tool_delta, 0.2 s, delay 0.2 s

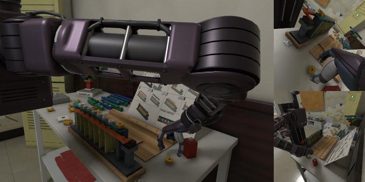R 118 314 486, 0 100 0, -79 0 61, 48, tips 13 9 104, 20 70 105, 5 69 106, -8 34 55, -18 33 50. Base. Camera 1143, 1 23 97, 100 -2 0

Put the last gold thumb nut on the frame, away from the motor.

R500499508500500500493t500506500i500495500m500495500r500500500l501500500 B500500500
